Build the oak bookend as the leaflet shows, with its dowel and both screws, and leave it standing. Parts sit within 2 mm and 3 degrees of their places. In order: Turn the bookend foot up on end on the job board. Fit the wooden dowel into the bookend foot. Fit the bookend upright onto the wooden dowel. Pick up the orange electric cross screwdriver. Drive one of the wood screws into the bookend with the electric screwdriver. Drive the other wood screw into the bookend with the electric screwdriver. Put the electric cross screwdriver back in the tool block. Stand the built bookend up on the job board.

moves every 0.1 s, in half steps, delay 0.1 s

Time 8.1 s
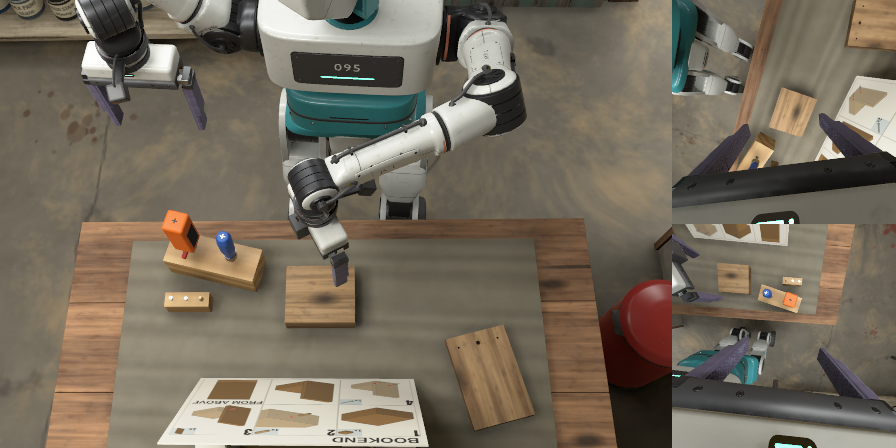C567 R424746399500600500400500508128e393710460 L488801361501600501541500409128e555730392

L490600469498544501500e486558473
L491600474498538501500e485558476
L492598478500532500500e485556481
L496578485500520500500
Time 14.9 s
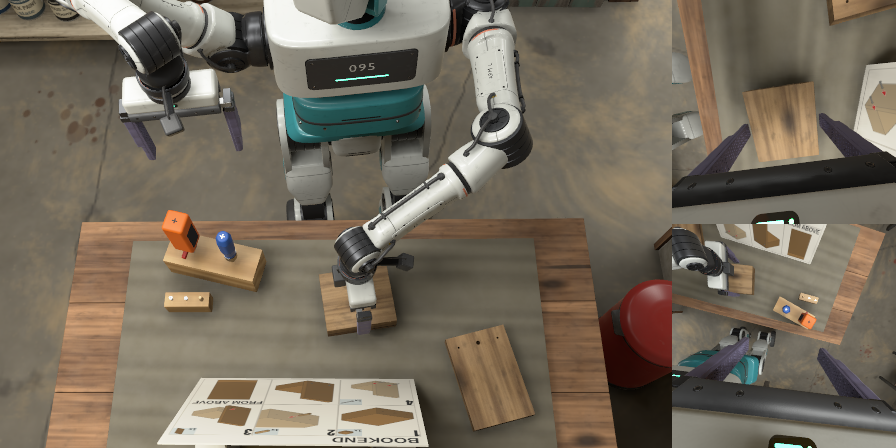C567 R439747386500600500400500490128e398710440 L504840352500600500515500401128e563754393

L500526500e495508498
L500512500
L500504500
hold
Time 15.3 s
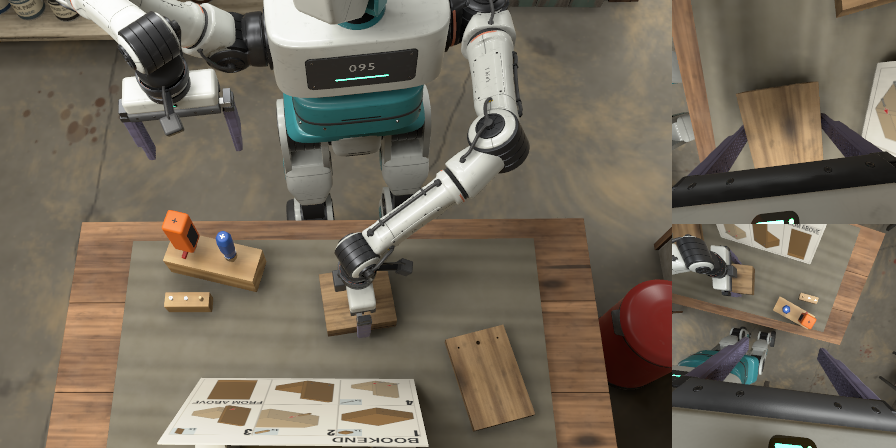C567 R439747386500600500400500490128e398710440 L503846352500600500515500401128e562756393

L500500500500500500472
hold
hold
hold
hold
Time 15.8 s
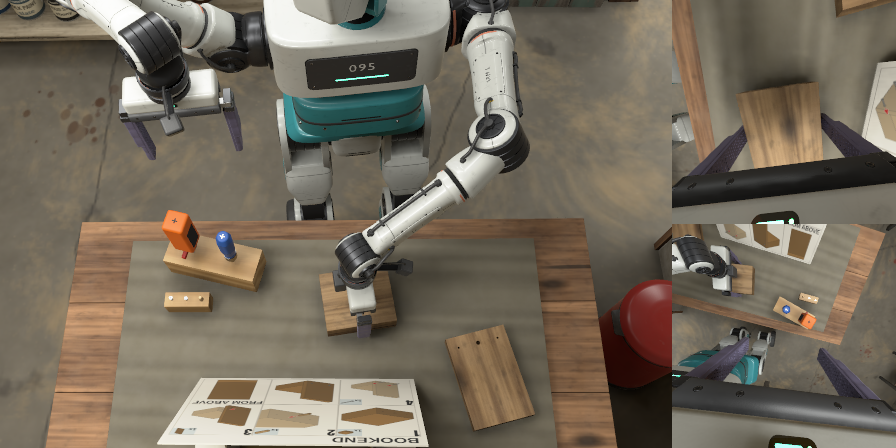C567 R439747386500600500400500490128e398710440 L504846352500600500515500401121e563756393

hold
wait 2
R498502496500516500460 L500478500
R495504491500536500460 L496454502501496502500
R496504489500550500460 L476434511502484508500
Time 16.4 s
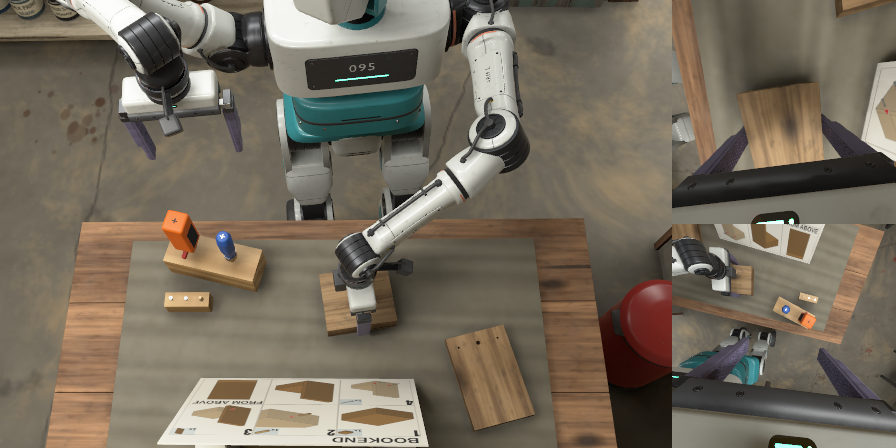C567 R439747385500600500400500495128e398710441 L504845352500600500515500401120e563756393

R495504487500560500500 L457428521504468516500e509464509
R492504486500564500460 L448442526509454525500e517472507
R492504486498564501460e504498498 L445464525514446529500e527490503
R494506485498564501460e501502493 L451478522517444532500e532502501
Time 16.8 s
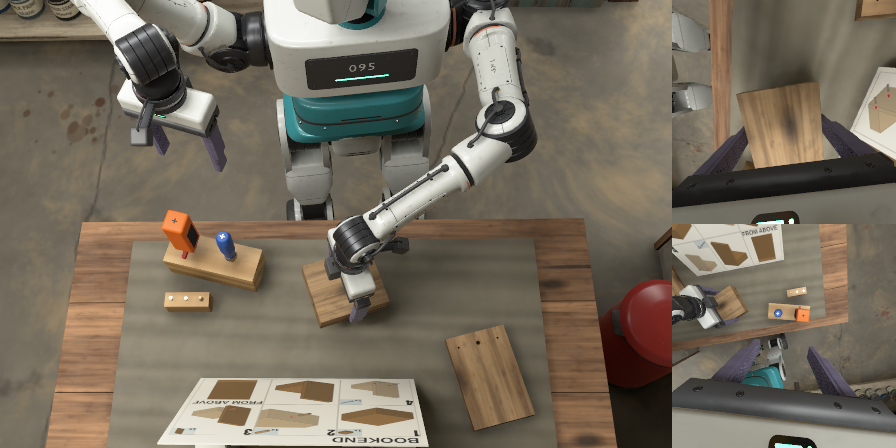C567 R438748383500600500407500538088e401707442 L496832356488599502537507407120e565749394

R494506485500566500460e499504489 L458480519521444530500e537506500
R494506485500566500460e502500492 L464482517525444530500e538512499
R492506486500564500470e501500493 L467482516530446529500e539514501
R493504488500564500500e501502493 L471482514531448528500
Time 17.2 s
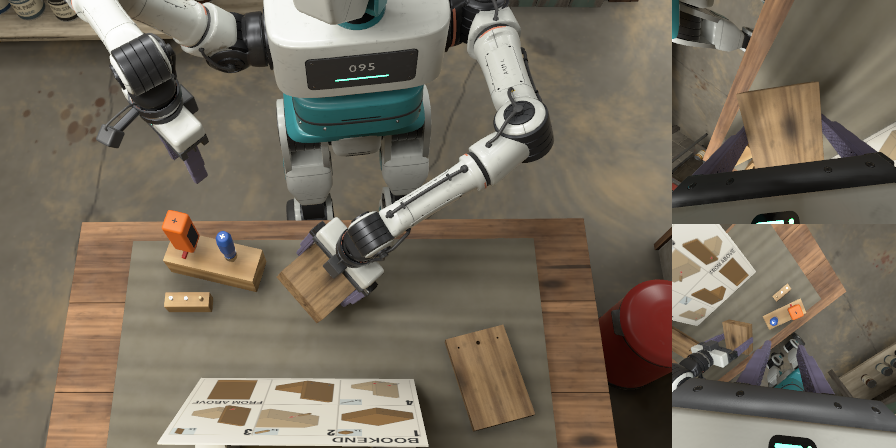C567 R436749379500600500437500578048e401708440 L486828360464593507568531434120e573750394

R494504485498564501500e499504489 L474484512533450527500
R494506485498564501500e501504490 L477486512537452526500
R494506485500564500500e503500494 L478484510541452525500
R493506483500566500500e501502490 L480484509544456526500
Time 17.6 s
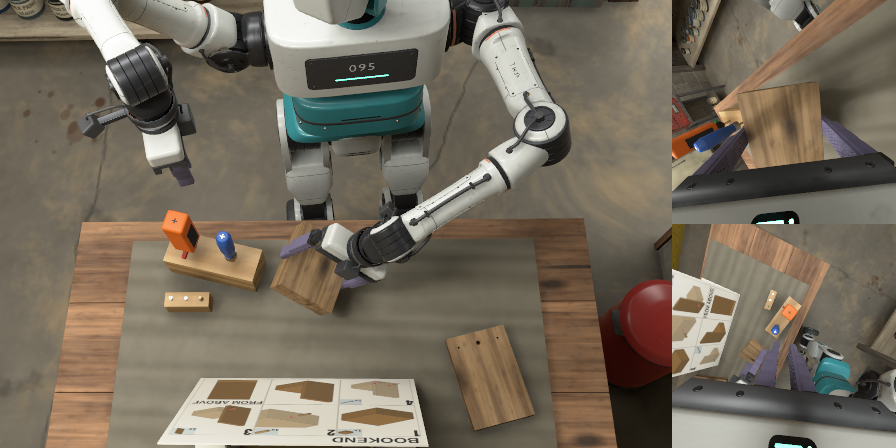C567 R435750376500600500481500598018e401708438 L480825363442581511577559475120e581755395

R492506481500566500500e500502488 L480484509546458525500e533550502
R491508480500564500500e500506487 L481484508549462523500e534570504
R491508480498564501500e503504489 L482484510550464525500e531578506
R489508476498564501500e502504487 L484484509552466524500e526578511
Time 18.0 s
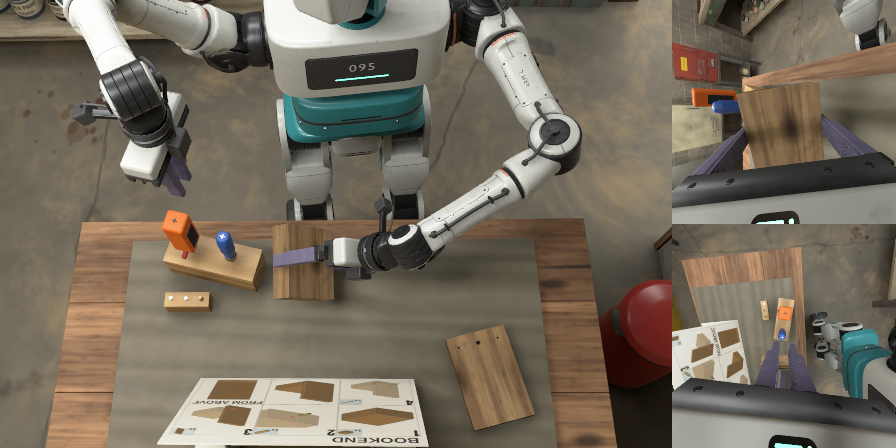C567 R433752372500600501531499595018e402709435 L475822365424563515565572524120e588766395

R488508474500566500500e502504483 L482484510555470525500e518580513
R486510471500566500500e499508478 L483484507556474524500e510586515
R484514466500564500500e503510476 L483484507558476523500e504592520
R480516456498564501500e510508472 L484482509560480522500e498586522
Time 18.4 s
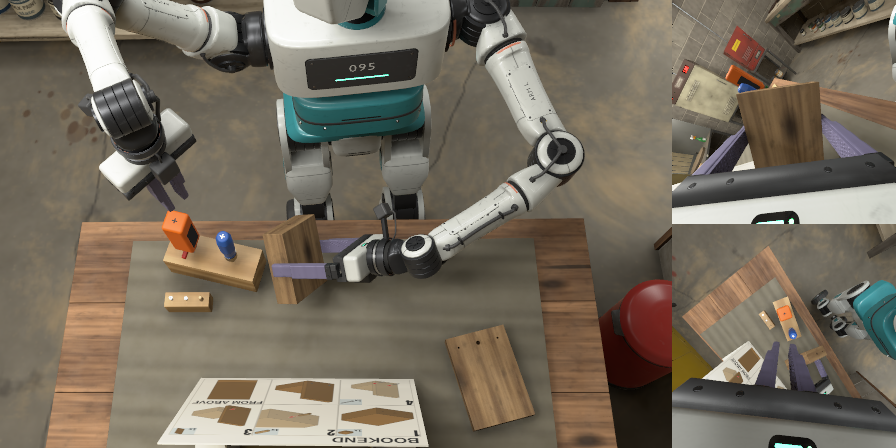C567 R430754366500600501573500568018e402710431 L471819366411542517542563566120e593784398

R478522448498562501500e508514464 L485484510561484524500e491584525
R478550448498552501500e497520465 L484492509563488523500e481590531
R480578454500538500500e487524475 L485506506562490521500e473594538
R485596472500522500500e470534482 L488534507553494519500e465588540
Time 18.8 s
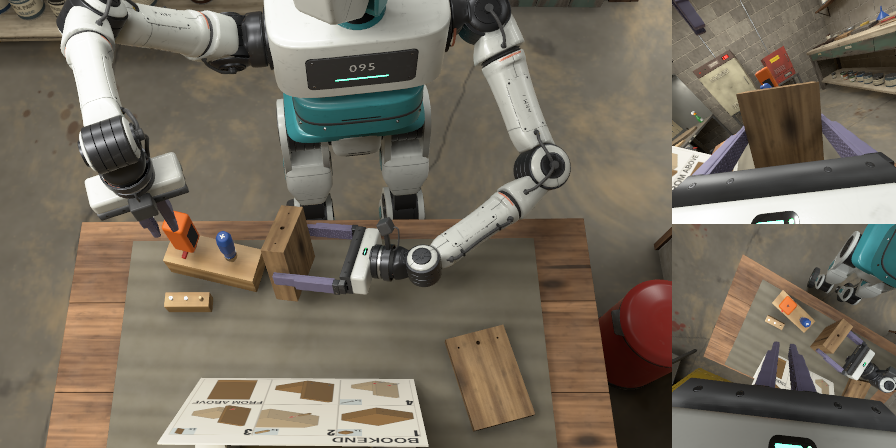C567 R426760355500600500596500529018e404713424 L468817368403518519523529593120e591803404

R493604488498510501500e458542489 L492556507541496516500e460578540
R498606496e460540494 L494556506524498510500
R501606497 L496542502509500504500
R500606500499500498500 L498530501
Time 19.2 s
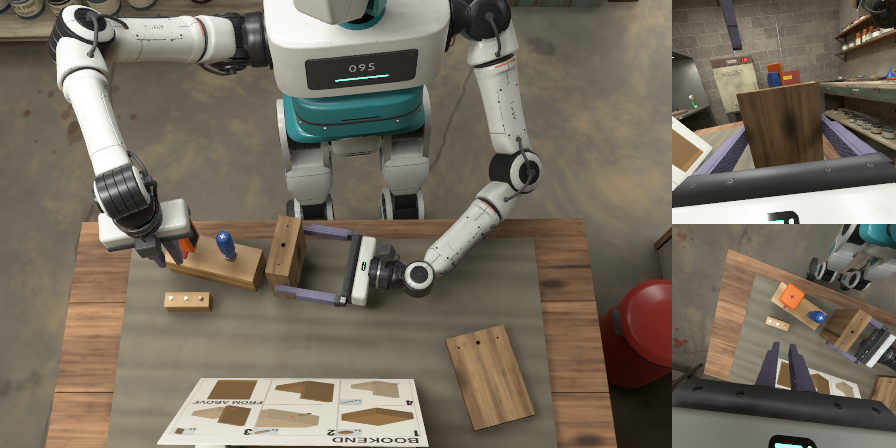C567 R424783351500600501598500519018e396721420 L466827369402501518518501598120e583819412

R501606502 L499524503
R501608502 L501512502
R501606502
R500606500
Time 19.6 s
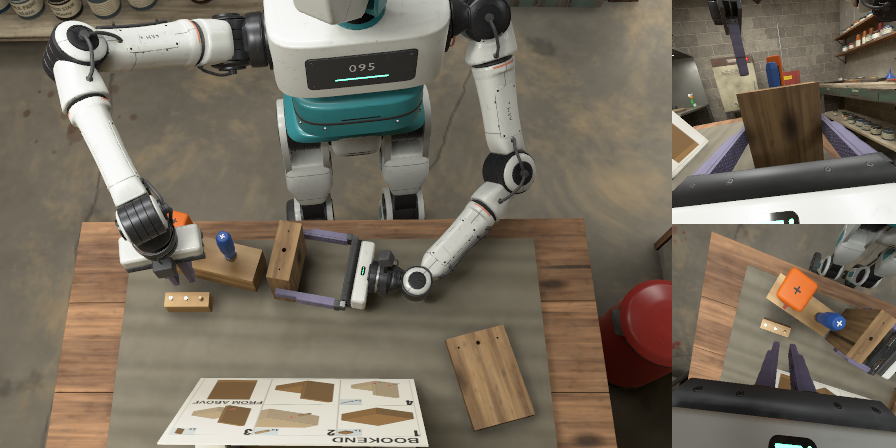C567 R424807351500600500598500519018e392728418 L466832369402500518518500598120e581821413

R500602500e492534477
R500580500e494530481
R500554500 L500506500
R500528500
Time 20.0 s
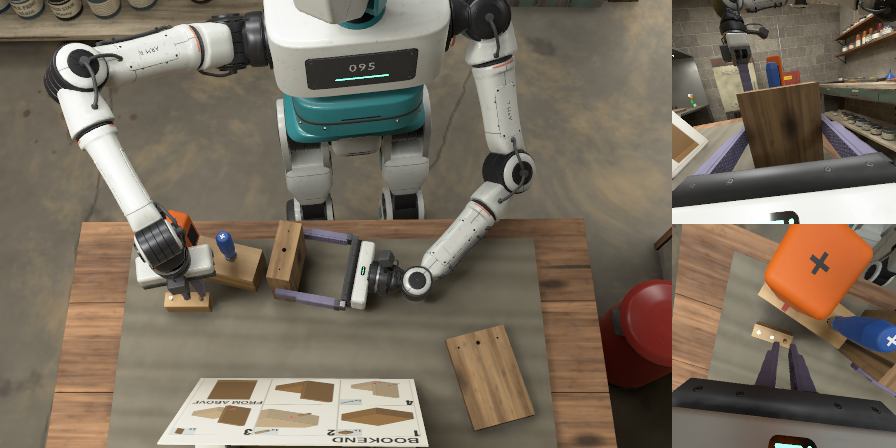C567 R424828351500600501598500519018e391734413 L466832369402500518518500598120e581821413

hold
hold
hold
hold
R501512502
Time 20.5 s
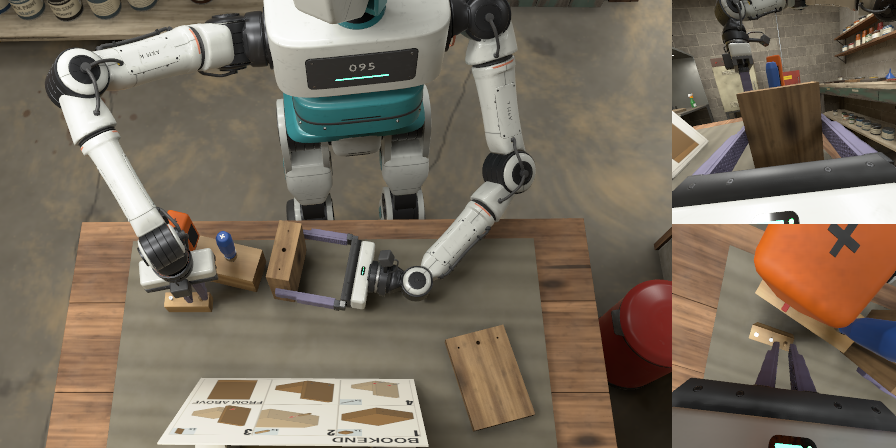C567 R424832351500600500598500519018e391735412 L466832369402500518518500598120e581821413

R504524503
R503528501
R500524500
R500514500
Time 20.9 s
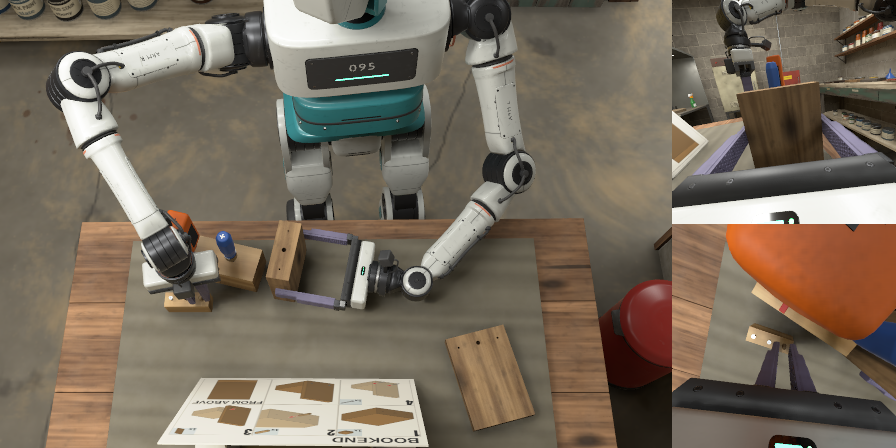C567 R424836351500600500598500519018e392737411 L466832369402500518518500598120e581821413

hold
hold
R500500500500500500482
hold
hold
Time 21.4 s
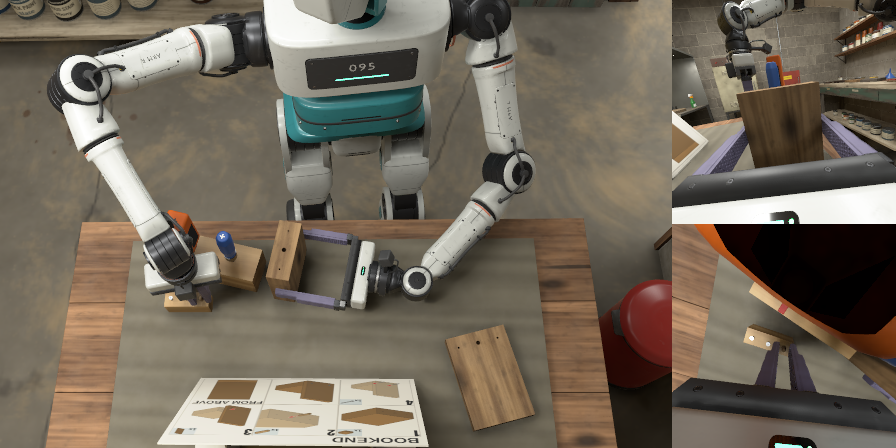C567 R425838352500600500598500519018e392737410 L466832369402500519519500598120e581821413

hold
hold
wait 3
R499482498
R499462498
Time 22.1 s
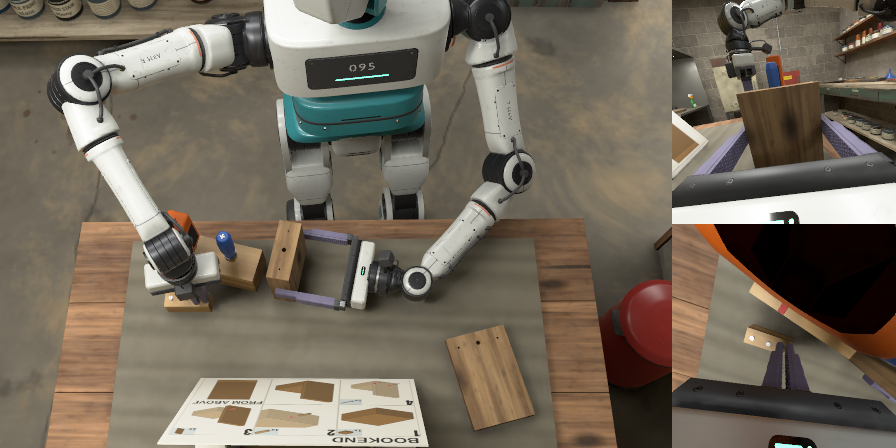C567 R425838352500600500598500519006e392737410 L466832369402500519519500598120e581821413

R500448500
R506444499
R527434495
R552428490
